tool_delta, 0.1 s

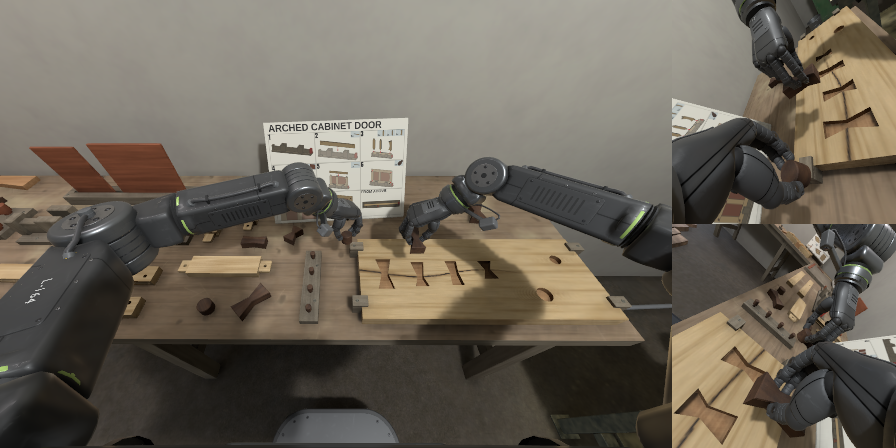R 189 456 361, 0 100 1, -100 0 4, 14, tips 12 25 105, 21 51 105, 5 52 105, -8 36 47, -18 34 44. L 25 457 379, 0 100 0, -87 0 -50, 21, tips 14 -21 105, 20 -56 105, 6 -55 105, -8 -35 48, -18 -35 43. Base. Head 0 48. Camera 584, 0 74 67, 100 0 0

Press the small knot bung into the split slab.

R538494504500500502486t501510497i498495499m500496499r500500500l500500500 L500500500500500500485t500492498i499504499m500504498r500500500l501500500 B500500500 E500499
